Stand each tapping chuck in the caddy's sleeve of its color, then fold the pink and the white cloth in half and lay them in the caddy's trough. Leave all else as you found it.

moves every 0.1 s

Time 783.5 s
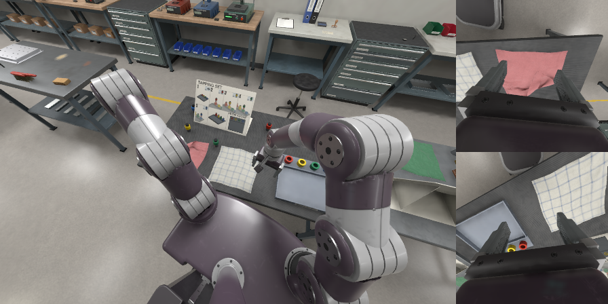C558 R538660324500600499414501552094e545548280 L414673351500600500415500552094e437556322

R501499499 L501499499500500500497
R505501501 L506500501
R513504504500499500494 L514503505500498500494
R524509508 L526506511500497500500
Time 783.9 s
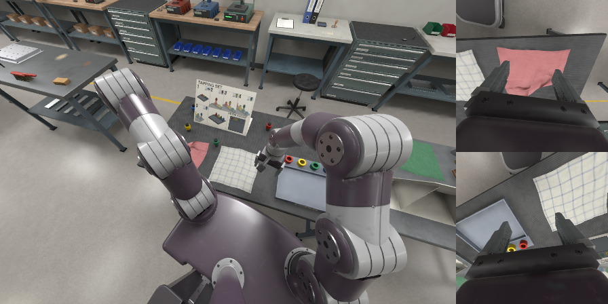C558 R542661325500600499414501551088e547549282 L418674353500600500414500551085e439556324

R534514512500498500496 L538509517500496500494
R541517515501497500500 L546511520500495500500
R546518516501497500495 L550512522500494500494
R547518517501497500500 L551513522501494500500
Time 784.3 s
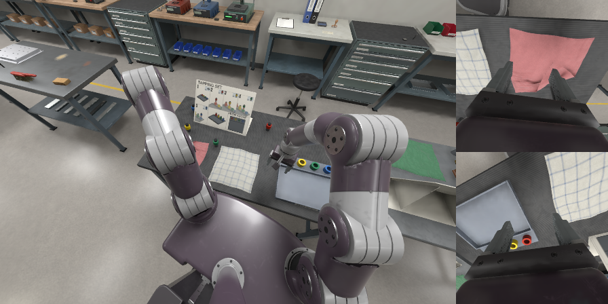C558 R558668331499600499412500548079e555555288 L436679362499600500410499544073e448559331

R547518517501497499495 L551513522501494499494
R547519516501497499500 L549512522501494499500
R547519516500497499496 L548512521500494499497
R548518517500497499500 L541510518500495499500
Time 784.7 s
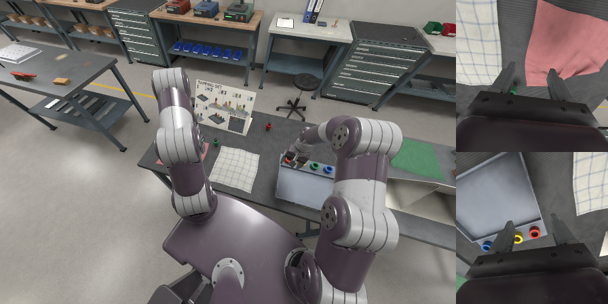C558 R577677339499600499410500544070e566564294 L456685370499600499407500537064e460564339

R548518517501497499496 L531507513501496499500
R546518516501497499500 L518503507
R543516514501497499500 L508501502
R536513512
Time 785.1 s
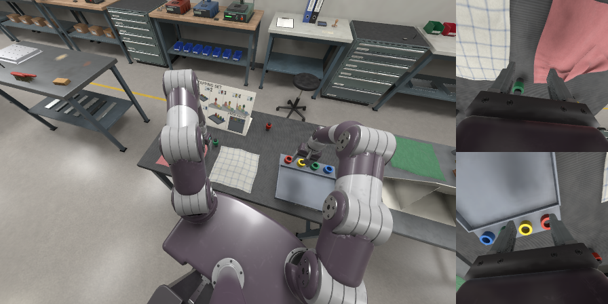C558 R593683344499600499409500541066e577576299 L462686373500600500406500534064e465566342

R527510509501499499500 L500499499500500500500
R516506505501499499500
R507502501501499499497
hold
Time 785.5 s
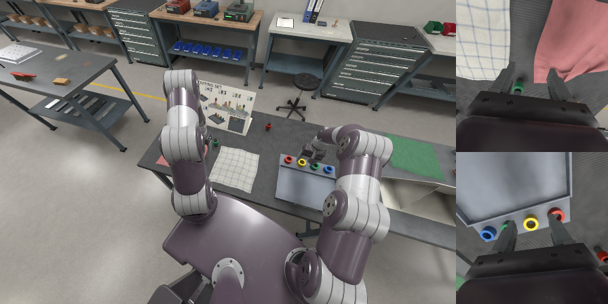C558 R601686347500600500408500539063e581582300 L462686373500600500406500534064e465566342

R500499499500500500500
hold
hold
hold
hold
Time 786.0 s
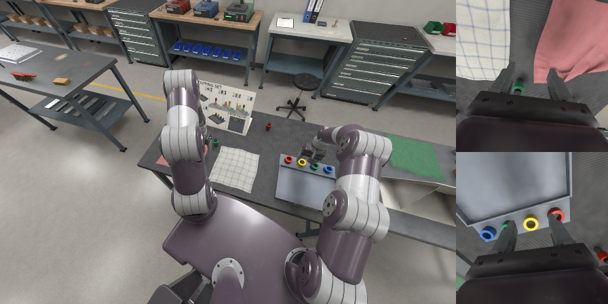C558 R601686348500600500408500539063e581582300 L463686373500600500406500534064e465566342

hold
R500498497 L500498498
L500498497
hold
hold
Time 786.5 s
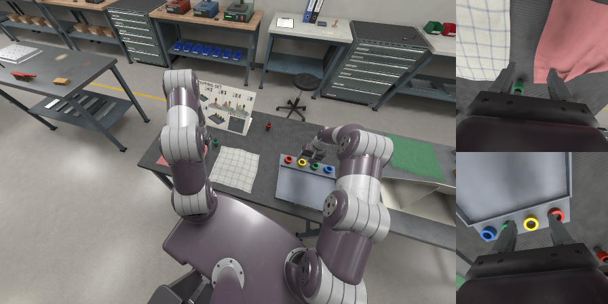C558 R601686347500600500408500539063e581581300 L462686373500600500406500534064e465566342

hold
B501501500
B506504503
B515511507
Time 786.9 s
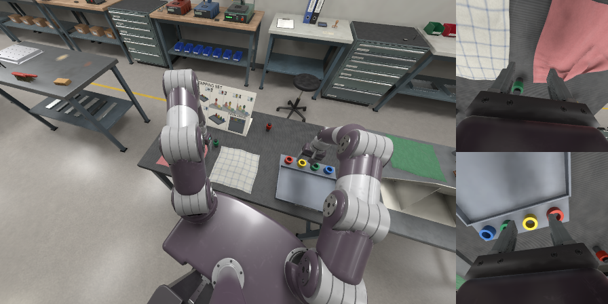C557 R601686348500600500408500539063e581581300 L462686374500600500406500534064e465566343

B526518513
B535526517
B543531521
B549536523
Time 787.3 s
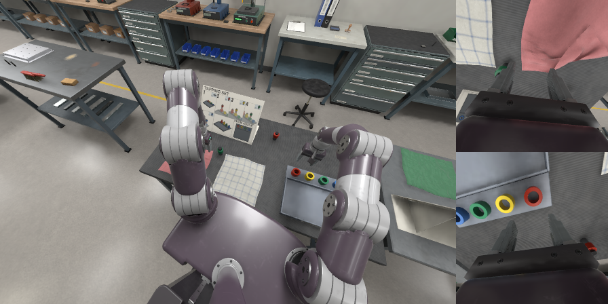C558 R601686348500600500408500539063e581582301 L462686374500600500406500534064e465566343

B553538525
B554540526
B553539526
R499498498 B550537525
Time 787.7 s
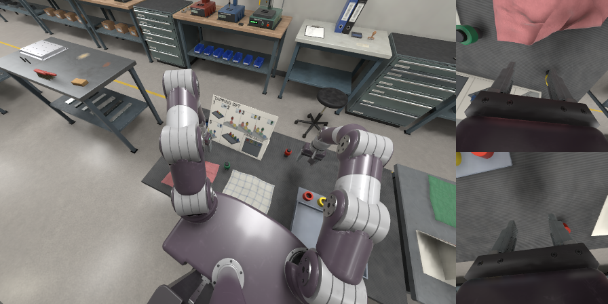C558 R601686347500600500408500539063e582581295 L462686373500600500406500534064e466566338

B545533522
B539528519
B530522515
L501497497 B520515510
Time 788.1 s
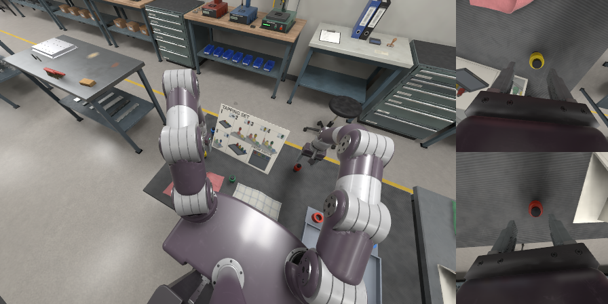C558 R601686346500600499408500539063e581581296 L462686372500600500406500534064e466566339

B509507504
hold
hold
hold
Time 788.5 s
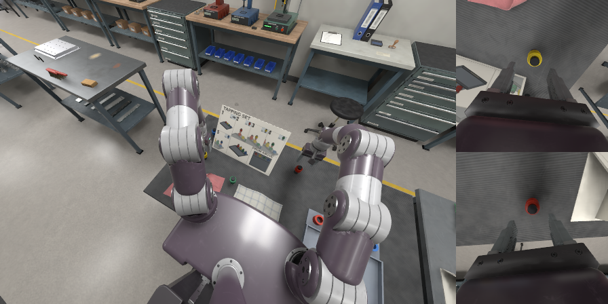C558 R601686347500600500408500539063e581581300 L462686373500600500406500534064e465566342

hold
hold
hold
hold
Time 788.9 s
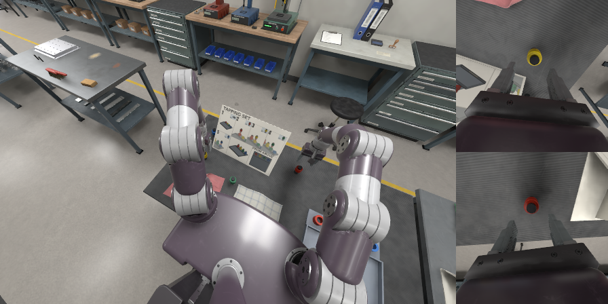C558 R601686347500600500408500539063e581581299 L462686373500600500406500534064e465566341

hold
R499508496 L500507497
R498519495 L498517497
R497529493 L497527496
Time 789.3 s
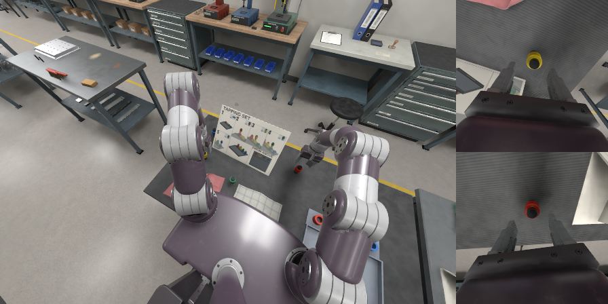C558 R600691346500600500408500539063e581584301 L462691373500600500406500534064e465569344

R496533492 L497532496
R496531492 L497529495
R497523493 L498522496
R499512496 L499511496
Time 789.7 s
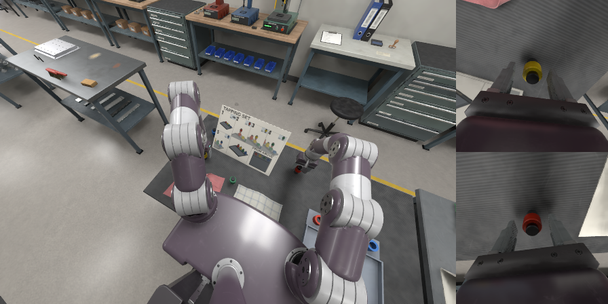C558 R599702344500600500408500539063e582591302 L461702371500600500406500534064e463578348

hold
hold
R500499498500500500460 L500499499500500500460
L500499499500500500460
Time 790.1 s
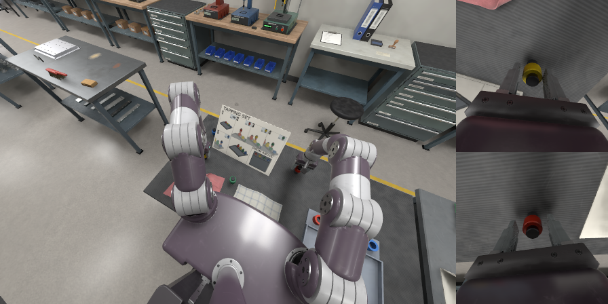C558 R599703343500600500408500539042e582592303 L461703371500600500406500534036e463579348

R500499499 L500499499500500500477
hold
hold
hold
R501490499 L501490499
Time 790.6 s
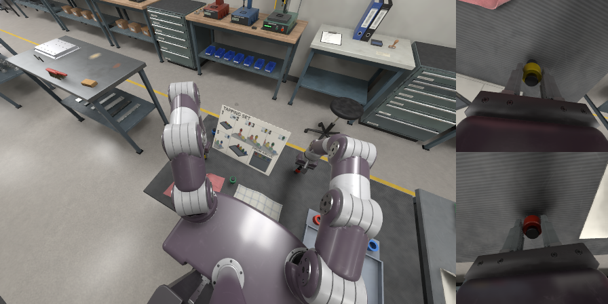C558 R599703343500600499408500539036e582592303 L461703371500600500406500534036e463579348

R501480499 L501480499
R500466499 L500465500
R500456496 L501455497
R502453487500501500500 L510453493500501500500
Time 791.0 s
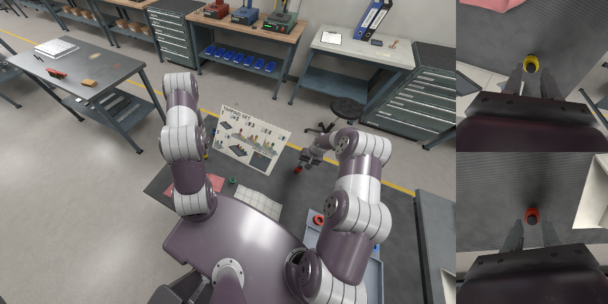C558 R599689343501600500408500539028e581582300 L461688371500600500406500534028e464569343

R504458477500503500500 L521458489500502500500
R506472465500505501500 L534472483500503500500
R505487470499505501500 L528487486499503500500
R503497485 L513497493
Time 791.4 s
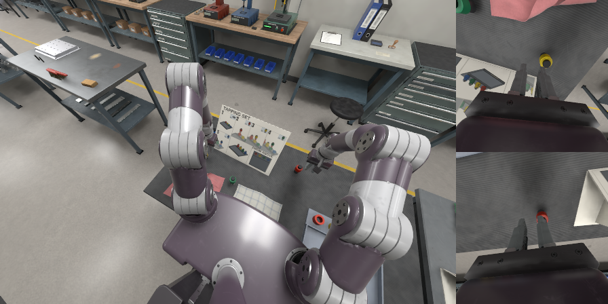C558 R600679333500600500411500545023e581568292 L471678366499600500407499538023e471558336

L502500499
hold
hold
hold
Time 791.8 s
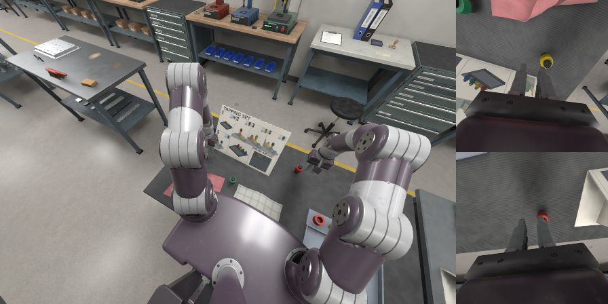C558 R601679332500600500411500545023e581568291 L472679366500600500407500538023e472558335

hold
R500503506500499500510 L496502503500499500510
R500507516500498500531 L491506509500499500530
R500511526500497500500 L485511517500498500500
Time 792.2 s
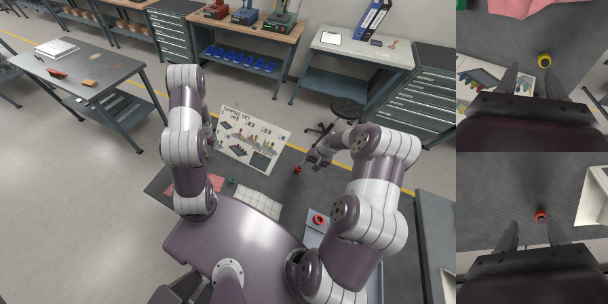C558 R601681337500600499410500543054e581571294 L469680369500600499407500537053e470560337

R500513531500497500510 L482514520500498500511
R499512529501497500500 L484512518501498500500
R499509521501497500500 L488508512501498500500
R500504510 L494503505
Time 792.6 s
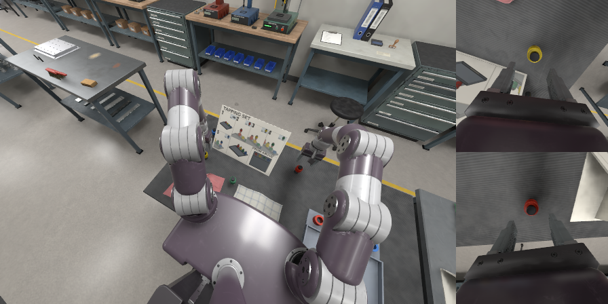C558 R601686347500600499408500539064e581581299 L463685375500600500406500534064e466566342

hold
hold
hold
R500508497 L499508497
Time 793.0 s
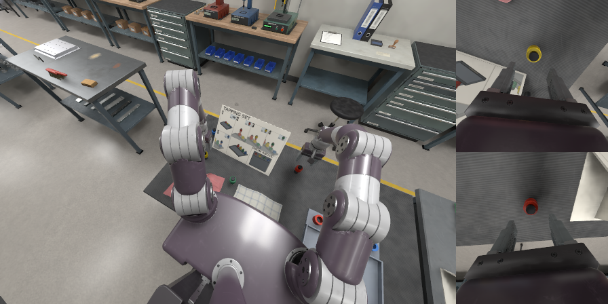C558 R601686348500600500408500539064e581582300 L463685376500600500406500534064e466566343

R499519495 L498518494
R498529492 L498528492
R498533491 L498532490
R498531491 L498530490
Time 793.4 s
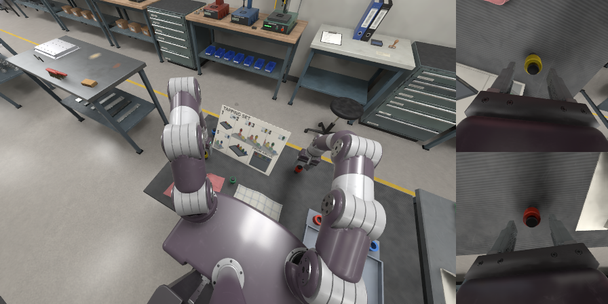C558 R600699345500600499408500539064e582588301 L462698373500600499406500534064e465574346

R498524493 L498523492
R499512495 L499512495
hold
hold
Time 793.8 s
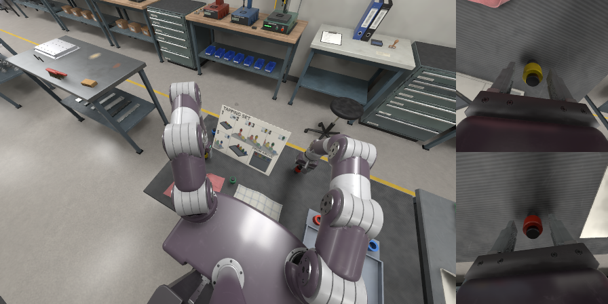C558 R599704344500600500408500539064e582592302 L462703371500600500406500534064e464579348

R501499499500500500460 L500498499500500500460
R501499499500500500460 L500499499500500500460
R500499499500500500464 L500499499500500500464
hold
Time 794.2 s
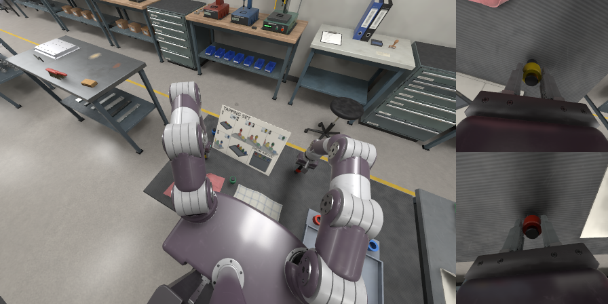C558 R599704344500600499408500539036e582593302 L462703371500600500406500534035e464579348

hold
hold
R500491499 L501490498
R500481498 L501480499
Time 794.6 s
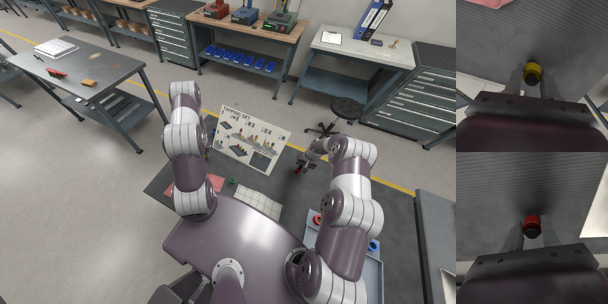C558 R599703343500600499408500539036e582592302 L462702371500600499406500534035e464578348

R501466499 L500466500
R501455496 L502455498
R502451489500501500500 L510451494500501500500
R503455478500503500500 L520456489500502500500
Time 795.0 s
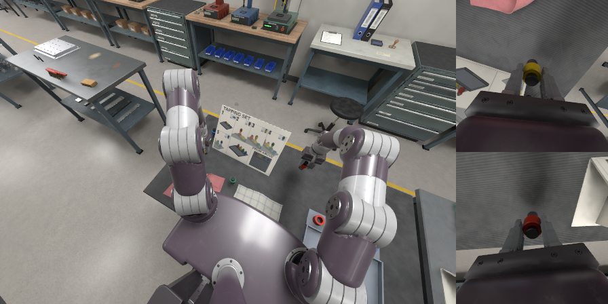C558 R600685341500600500408500540036e581579298 L464684370500600500406500535035e466565340

R506469464500506500500 L533470483500504500500
R508484453500508500500 L543484479500505500500
R510494447499508501500 L549494477500505500500
R510497447499508500500 L549498477500505500500
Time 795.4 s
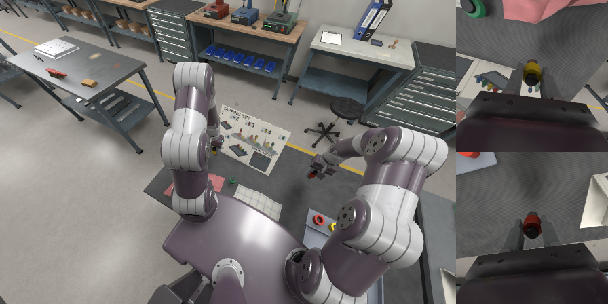C558 R603679323499600500413500549036e582565288 L482678362499600500409499541035e476557333

R509498446499508500500 L549499476500506499500
R508498445499508500500 L549498476500506499500
R508498445500509500500 L549498476500505499500
R509498446500509500500 L549498477500505499500
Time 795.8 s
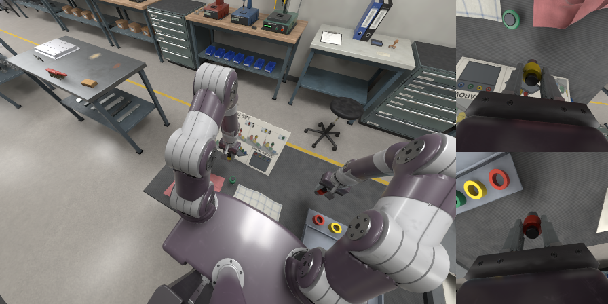C558 R606678301500600500420499560036e586559278 L502678353499600500412499548035e490556328

R509499446499508500500 L549498477500505499500
R508502447499508500500 L549498477500506499500
R507511456499507499500 L549498477500506499500
R505520466499505499500 L548499478499505499500
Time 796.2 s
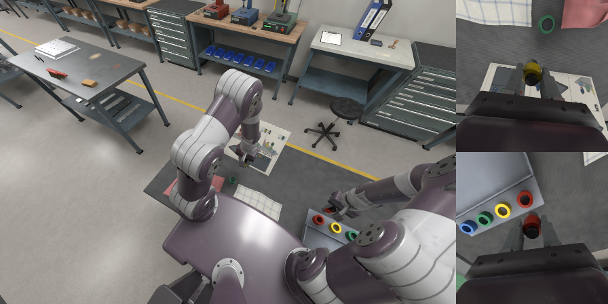C558 R609681282500600500426500568036e592556268 L522677343499600501416499555035e502556322

R502523480499503500500 L549499478499505499500
R500520492 L549499478500505499500
R499511498 L549498478500506499500
R499503499 L548498477500506499500
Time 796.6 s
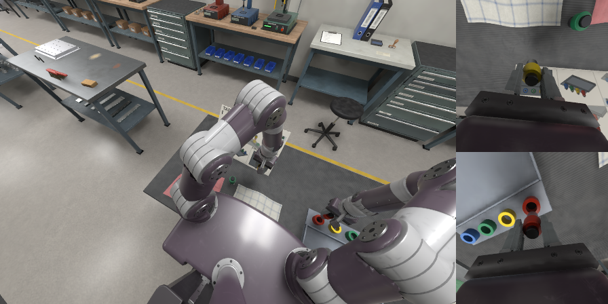C558 R609688279499600499428500569036e597563269 L539678335499600500420499560035e513559315

L548498477500505499500
L548499477500505499500
L547499479500505499500
L543498481500505499500
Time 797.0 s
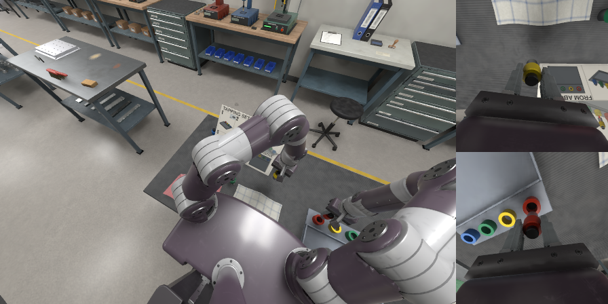C558 R609689279500600499428500569036e597563269 L561678325499600501425499566035e523563308

L534498484499504499500
L524498488
L512499493500501499500
L504498498
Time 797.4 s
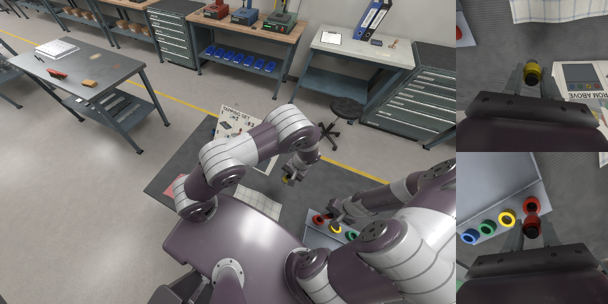C558 R609689279499600499428500569036e597563269 L570678320499600500427499568035e528566305

hold
hold
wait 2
R498498500 L498499500
hold
